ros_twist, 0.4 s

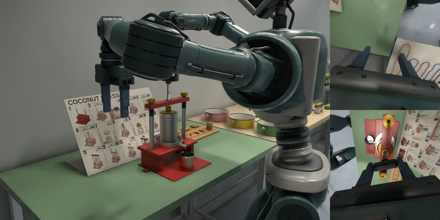R 414 -74 345, 0 0 -100, 100 -2 0, 57. L 400 300 302, 0 0 -100, -94 35 0, 70. Base. Camera -38 929 485, 41 -88 -24, -91 -42 0

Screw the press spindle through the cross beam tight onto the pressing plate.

right_twist: {linear: {x: -0.001, y: -0.001, z: -0.001}, angular: {x: 0.00, y: 0.00, z: -2.09}}
right_gripper: {position: 0.048}
left_twist: {linear: {x: 0.000, y: 0.000, z: 0.000}, angular: {x: 0.00, y: 0.00, z: 0.00}}
left_gripper: {position: 0.070}
cmd_vel: {linear: {x: 0.000, y: 0.000}, angular: {z: 0.000}}
